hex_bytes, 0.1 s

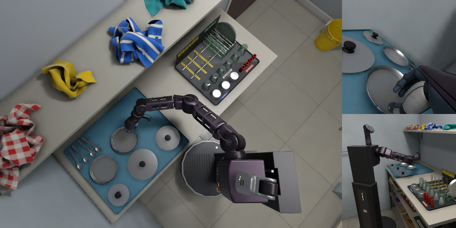R -227 1207 166, -5 98 -21, -73 -17 -66, 18, tips 13 24 104, 18 54 106, 4 55 106, -10 55 102, -23 57 92. Base. Camera 1290, 0 98 21, 100 0 0

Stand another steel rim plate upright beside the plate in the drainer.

7FB803808800800800C5C800800800800800800800800800800800800800800800800800800
